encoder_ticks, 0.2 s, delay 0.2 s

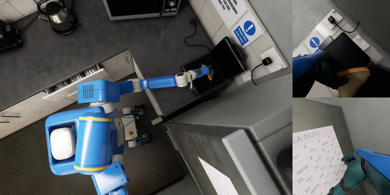R joints 85 107 -18 116 -95 92 -64, 431 -335 640, 78 41 -47, 49 -87 6, 96, tips 15 -12 123, 21 106 124, 4 106 125. L joints 28 13 -1 91 -20 -47 33, 757 278 130, 63 18 -75, -72 -21 -66, 5, tips 15 -36 124, 21 -55 125, 4 -56 125. Torso joints 665. Base. Camera 293 26 1306, 2 13 -99, 98 -19 0
3020,3270,1839,3370,972,3094,1315,96,15,-12,123,21,106,124,4,106,125,2372,2201,2037,3082,1819,1514,2419,5,15,-36,124,21,-55,125,4,-56,125,665,0,0,2048

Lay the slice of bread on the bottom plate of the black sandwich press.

3019,3271,1838,3371,972,3092,1315,96,15,-12,123,21,106,124,4,106,125,2250,2182,1991,3129,1661,1613,2556,4,15,-36,124,21,-55,125,4,-56,125,665,0,0,2048
